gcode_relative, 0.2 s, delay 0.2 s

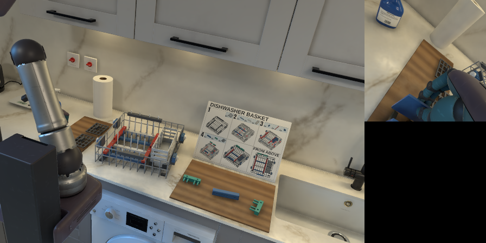R 417 325 102, 0 0 -100, 100 3 0, 0, tips 16 41 124, 25 54 125, 9 54 125, -10 40 59, -21 40 54. Base. Camera -634 -571 900, 85 23 -47, 33 -94 13

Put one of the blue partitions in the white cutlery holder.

M100 (ring) 0.1 0.8 -1.0
